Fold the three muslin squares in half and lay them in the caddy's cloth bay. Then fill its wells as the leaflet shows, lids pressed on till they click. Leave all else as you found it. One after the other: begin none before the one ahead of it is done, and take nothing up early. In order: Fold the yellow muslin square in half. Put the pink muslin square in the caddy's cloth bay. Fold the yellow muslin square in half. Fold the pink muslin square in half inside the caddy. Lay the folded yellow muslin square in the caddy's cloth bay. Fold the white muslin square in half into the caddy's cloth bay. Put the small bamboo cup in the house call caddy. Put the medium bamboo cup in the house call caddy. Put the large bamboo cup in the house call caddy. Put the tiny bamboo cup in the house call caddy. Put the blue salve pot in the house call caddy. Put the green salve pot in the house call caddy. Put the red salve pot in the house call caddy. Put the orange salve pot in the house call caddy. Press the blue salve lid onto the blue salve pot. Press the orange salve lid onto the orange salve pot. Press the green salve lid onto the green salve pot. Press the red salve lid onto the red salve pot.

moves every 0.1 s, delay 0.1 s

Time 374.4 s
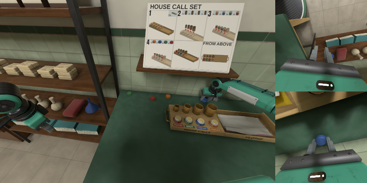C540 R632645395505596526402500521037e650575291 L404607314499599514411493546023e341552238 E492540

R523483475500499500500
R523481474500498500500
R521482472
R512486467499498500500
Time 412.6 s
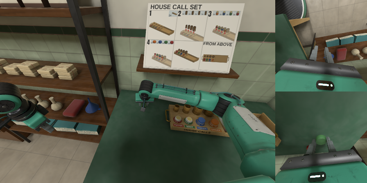C540 R514636375499594535400500497037e604588330 L404607313499599514411493546023e341552238 E492540

R536488466500502500500e536493481
R539490471
R541492477499502500500
R542494480
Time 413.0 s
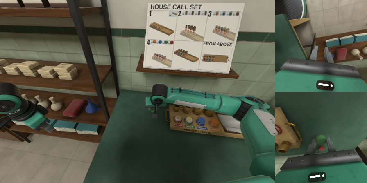C540 R529632362499594535400500499037e620586321 L404607314499599514411493546023e341552238 E492540

R542495481500502500500
R543495481500502500500
R542494481
R541496485500501500500
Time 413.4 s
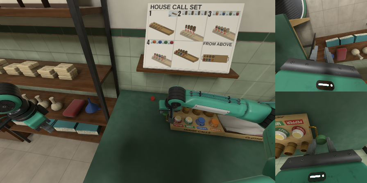C540 R546630354500594535400499502037e636582309 L404607314499599514411493546023e341552238 E492540

R541499490
R540500493500501500500
R540500494
R540501493500501499500
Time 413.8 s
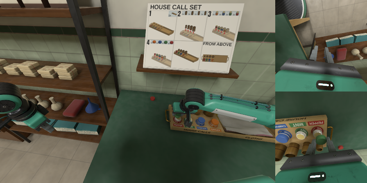C540 R563629350500594535400499503037e649577293 L404607314499599514411493546023e341552238 E492540

R539501493
R528503495500501500500
R516506496
R506505498
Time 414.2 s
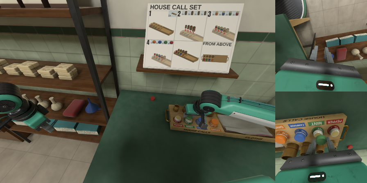C540 R578630348501594535400500504037e656571279 L404607314499599514411493546023e341552238 E492540

hold
hold
hold
hold
hold
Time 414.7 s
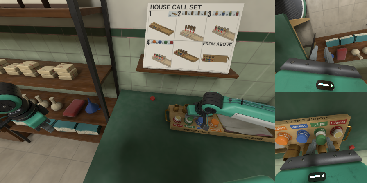C540 R580631347501594535400500504037e657570277 L404607314499599514411493546023e341552238 E492540

R500499499
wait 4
R499499499
hold
hold
hold
R500501499
R500503498
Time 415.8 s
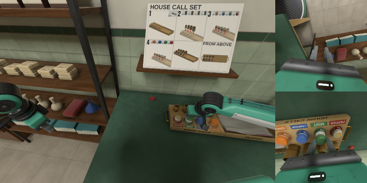C540 R580631347501594535400500504037e657570278 L404607314499599514411493546023e341552238 E492540

R500503498
R500503498
R500504499
R500504499
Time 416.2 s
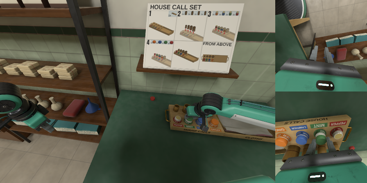C540 R580633347501594535400500504037e657571277 L404607314499599514411493546023e341552238 E492540

R500503499
R500503499
hold
hold
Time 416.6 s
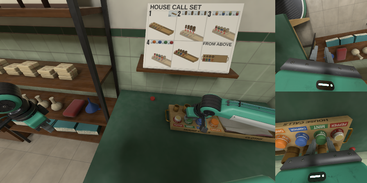C540 R579635347501594535400500504037e657571278 L404607314499599514411493546023e341552238 E492540

hold
R500501500
R500503500
R500505499
R500507499
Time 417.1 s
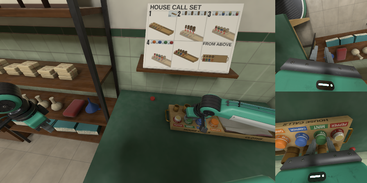C540 R580635347501594535400500504037e657571278 L404607314499599514411493546023e341552238 E492540

R500509499
R500511499
R500512499
R500513499
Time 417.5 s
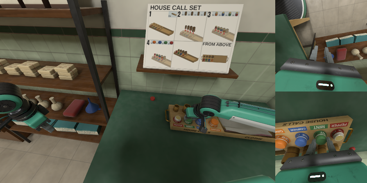C540 R580635347502593536400500504037e657572278 L404607314499599514411493546023e341552239 E492540

R500514499
R500513499
hold
hold
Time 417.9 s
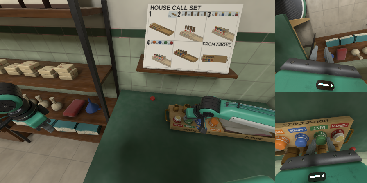C540 R580636348502593536400500504037e657572278 L404607314499599514411493546023e341552239 E492540

hold
R500508499
R500504499
R500500499
R500497499
R500493499
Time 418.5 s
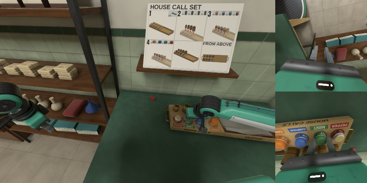C540 R580636347501594535400500504037e657572278 L404607314499599514411493546023e341552238 E492540

R499491499
R499493498
hold
hold
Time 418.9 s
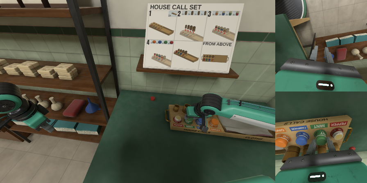C540 R579633347501594535400500504037e657571278 L404607314499599514411493546023e341552238 E492540

R500499500
hold
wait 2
R500501499
R500503499
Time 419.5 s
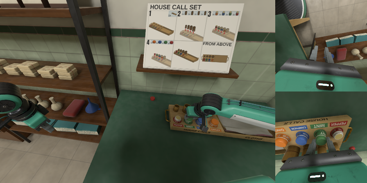C540 R580633347501594535400500504037e657571278 L404607314499599514411493546023e341552238 E492540

R500504499e499497503
R500504499e499498503
hold
hold
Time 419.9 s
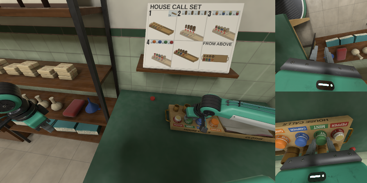C540 R580635347501594535400500504037e657570278 L404607314499599514411493546023e341552238 E492540

hold
R500499499500500500510
hold
hold
hold
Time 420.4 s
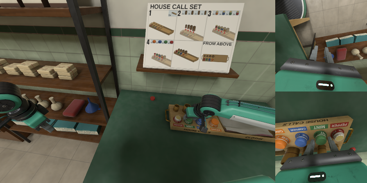C540 R580635347501594535400500504047e657570278 L404607314499599514411493546023e341552238 E492540

R500497498
R500492496
R500485494
R499480492
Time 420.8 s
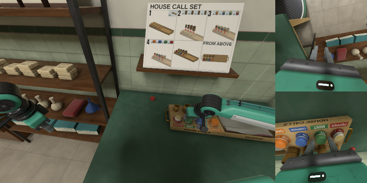C540 R580634346501594535400500504047e657570278 L404607314499599514411493546023e341552238 E492540

R500483493
R500490496
hold
hold
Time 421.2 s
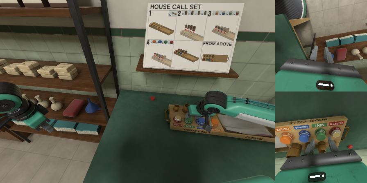C540 R579627344501594535400500504047e658568276 L404607314499599514411493546023e341552238 E492540

hold
R481500505501499500500
R462500510
R452501513501499500500
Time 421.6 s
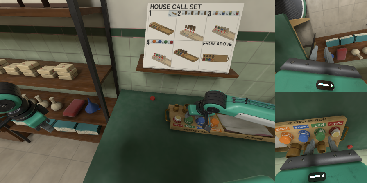C540 R577627345501594535400500504047e656569279 L404607314499599514411493546023e341552239 E492540

R453500514501498500500
R453500513
R455500513501498500503e466514544
R463505520
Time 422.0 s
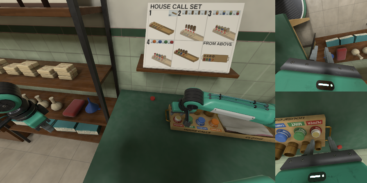C540 R557628351500593536400500502047e644578299 L404607314499599514411493546023e341552238 E492540

R470510529501499500504
R475513534
R476514535501499501500
R476513534
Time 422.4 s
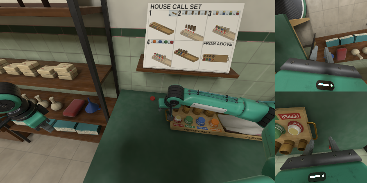C540 R543632362500593537400500500052e631583313 L404607314499599514411493546023e341552238 E492540

R477513534502499500500e473507520
R484513535501499500500
R492514536499500500503
R497514536498500500500
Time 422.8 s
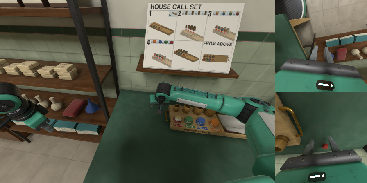C540 R534638377500593537400500499052e620587321 L404607314499599514411493546023e341552238 E492540

R497513536498500500500
R498510532
R500506526
R502502514
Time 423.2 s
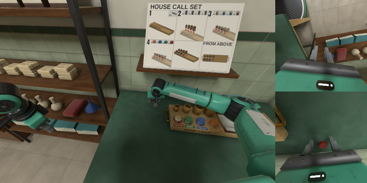C540 R532644392500594534400500499055e612589325 L404607313499599514411493546023e341552238 E492540

R501500504
hold
R501499499
hold
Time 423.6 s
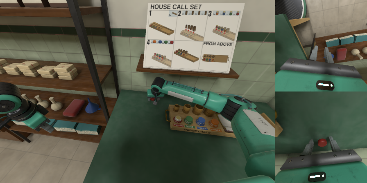C540 R532644395500594535400500499055e611590326 L404607313499599514411493546023e341552238 E492540

hold
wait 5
R501501503
R501503507e495499503
R500503510e494498504
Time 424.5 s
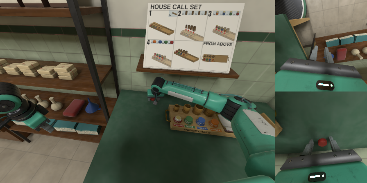C540 R532645397500594535400500499055e610590326 L404607314499599514411493546023e341552238 E492540

R500503510
R499503509
R500502509
R500502509
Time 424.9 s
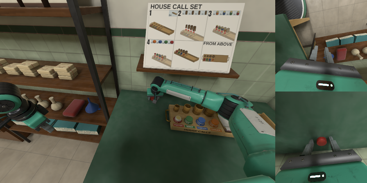C540 R532646401500594535400500499055e608589327 L404607313499599514411493546023e341552238 E492540

R500502509
R500502506
hold
R501499499
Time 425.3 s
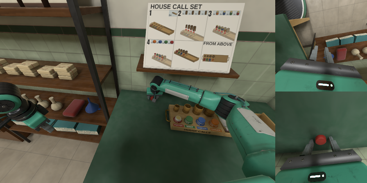C540 R532648404500594534400500499055e606590328 L404607313499599514411493546023e341552238 E492540

hold
R501499499500500500460
R500499499500500500460
R500499499500500500460
